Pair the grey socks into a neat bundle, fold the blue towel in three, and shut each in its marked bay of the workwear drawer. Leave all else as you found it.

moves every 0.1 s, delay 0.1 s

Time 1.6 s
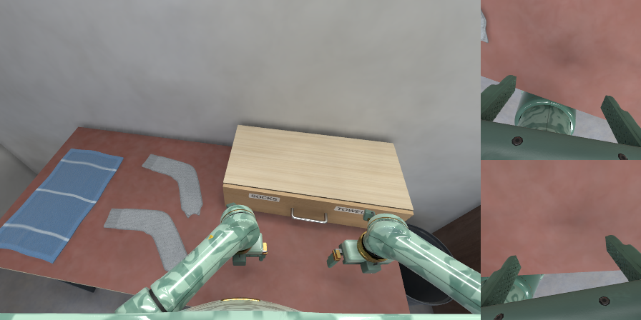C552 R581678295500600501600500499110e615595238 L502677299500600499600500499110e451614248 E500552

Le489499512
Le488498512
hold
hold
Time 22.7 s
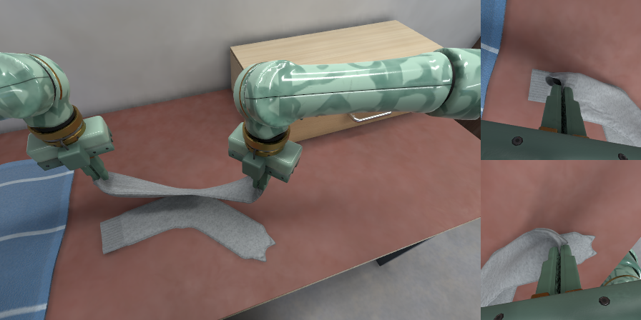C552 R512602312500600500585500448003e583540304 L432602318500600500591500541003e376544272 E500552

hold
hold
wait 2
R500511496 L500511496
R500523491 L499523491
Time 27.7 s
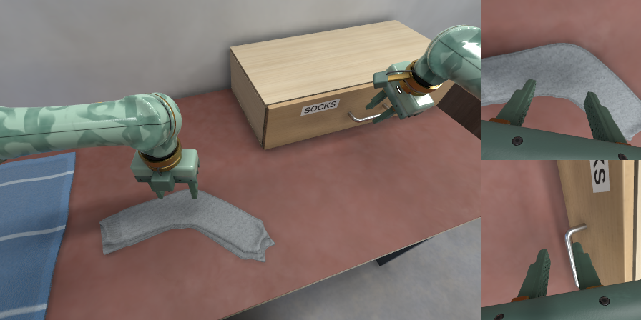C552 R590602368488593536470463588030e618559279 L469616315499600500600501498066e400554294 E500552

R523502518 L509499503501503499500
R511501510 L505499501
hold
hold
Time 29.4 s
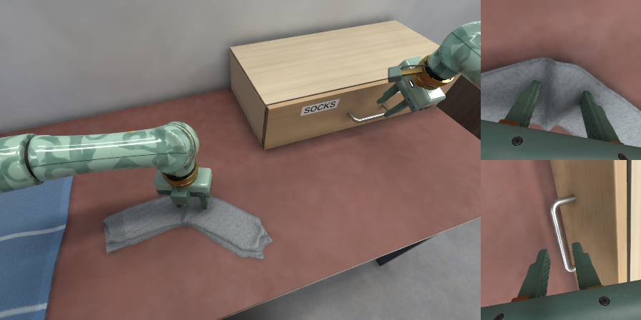C552 R599603374489593536470462588030e615559283 L473633318500600500600500492052e406565294 E500552

L499505497500500501490
L499504497499500500490
L498504497499500500490
L498504497499500500490
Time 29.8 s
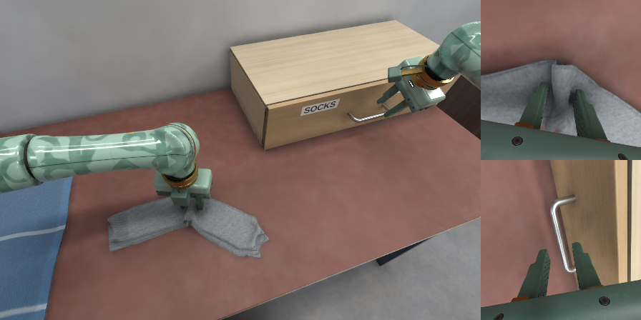C552 R599603374489593536470462588030e615559283 L473633317500600501600500492033e406565294 E500552

L499504497500500500490
L499504497500500501490
L499503497499500501491
L499503497499500500493
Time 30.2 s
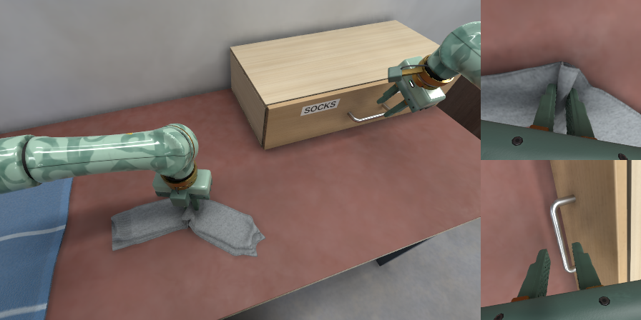C552 R599603374489593536470462588030e615559283 L473633316500600501600500492014e405565294 E500552

hold
hold
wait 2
L499501498
L499491498
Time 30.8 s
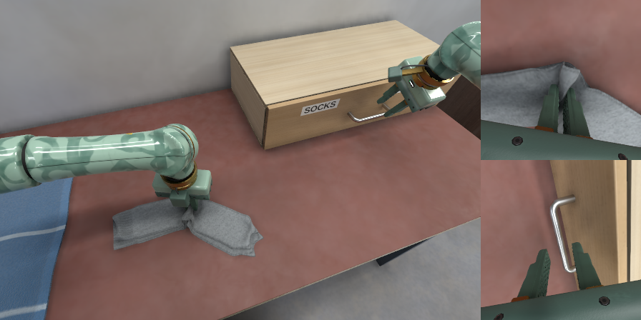C552 R599603374489593536470462588030e615559283 L473632316500600500600500492008e405565293 E500552

L500478499
L501464499
L503455499501500500500
L507450499504500500500e501471508
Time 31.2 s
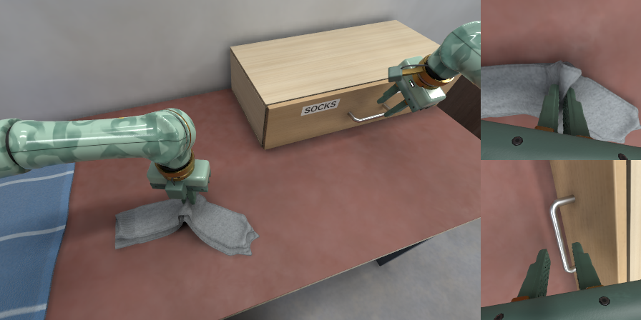C552 R599603374489593536470462588030e615559283 L473621316500600500600500492008e404559295 E500552

L511447500507500500500e505469509
L515447500509500500500
L517448501511500499500
L517452501511500499500
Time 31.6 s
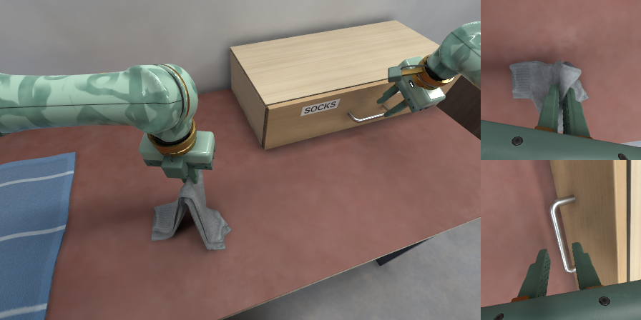C552 R599604374489593536470462588030e615559283 L479599316501599512600500492008e406546299 E500552

L516457500510500499500
L513466500508500499500
L509474500506500500500
L505486500503500500500e505491501
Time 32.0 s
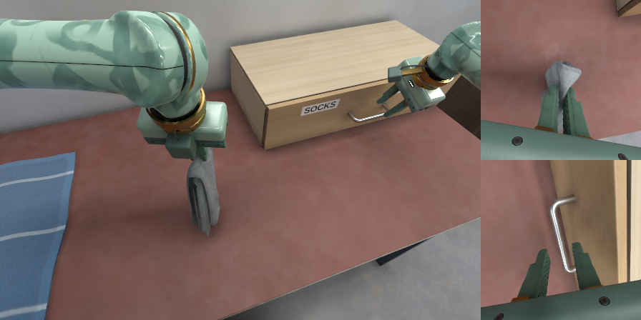C552 R599604374489593536470462588030e615559283 L485582316502597526600500493008e411531301 E500552

Le503502501
hold
hold
hold
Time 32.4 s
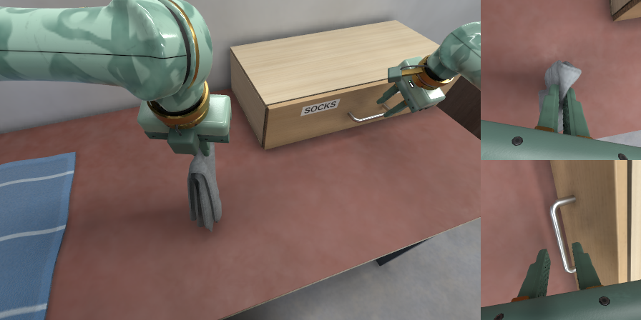C552 R599604374489593536470462588030e615559283 L486580316502596527600500493008e412529302 E500552

hold
hold
hold
hold
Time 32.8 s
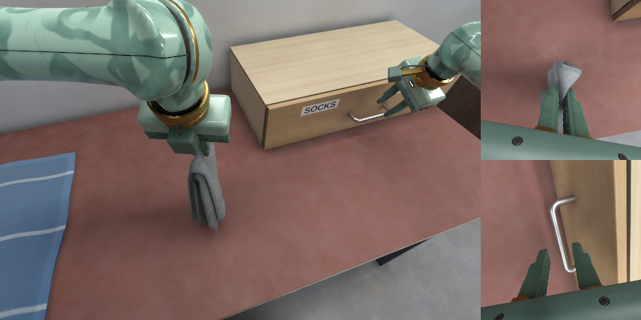C552 R599603374489593536470462588030e615559283 L486580316502596527600500493008e412529302 E500552

hold
hold
hold
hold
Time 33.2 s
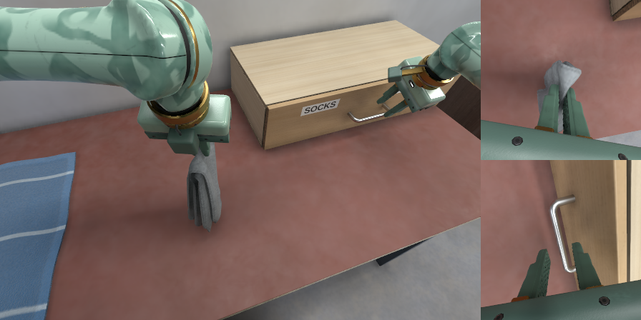C552 R599603374489593536470462588030e615559283 L486580316502596527600500493008e412529302 E500552

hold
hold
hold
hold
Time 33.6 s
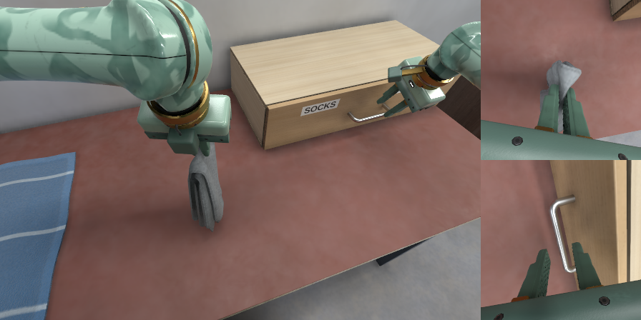C552 R599604374489593536470462588030e615559283 L486580316502596527600500493008e412529302 E500552

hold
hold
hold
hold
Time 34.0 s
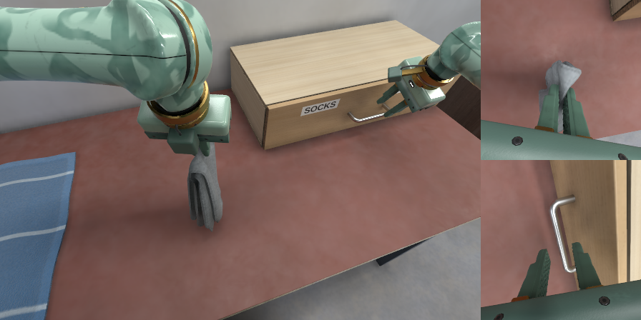C552 R599604374489593536470462588030e615559283 L486580316502596527600500493008e412529302 E500552

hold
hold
L492511500
L483523500
L474531501
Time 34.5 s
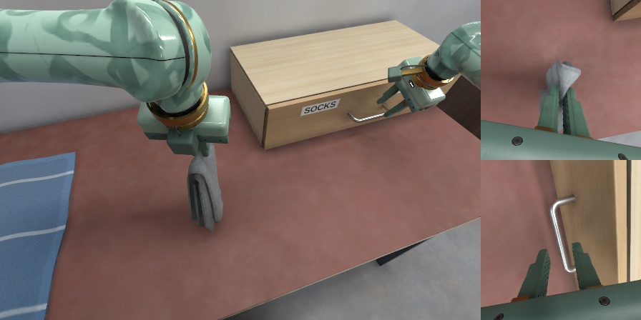C552 R599604374489593536470462588030e615559283 L485582316502596528600500493008e411531301 E500552

L468533502
L464532502
L461530502
L460529502
